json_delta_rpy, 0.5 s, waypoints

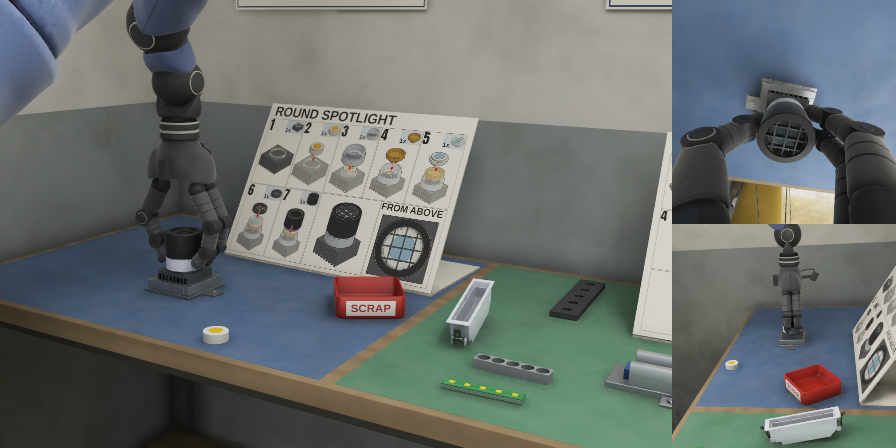R 707 -127 61, 0 0 -100, -1 -100 0, 47, tips 0 -35 176, 15 34 177, -15 35 178. Base. Camera -357 -812 402, 90 36 -23, 38 -93 1

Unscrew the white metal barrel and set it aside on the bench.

{"arm": {"position": {"x": -0.8, "y": 0.0, "z": -0.1}, "rotation": {"roll": 0.2, "pitch": 0.0, "yaw": -0.4}, "grip": 0.39, "thumb": {"thumb_x": 0.0, "thumb_y": -6.3, "thumb_z": 0.5}, "index": {"index_x": 0.0, "index_y": 5.8, "index_z": 0.4}, "middle": {"middle_x": 0.0, "middle_y": 5.7, "middle_z": 0.3}}, "base": {"forward": 0.2, "left": 0.0, "turn_left": 0.0}}
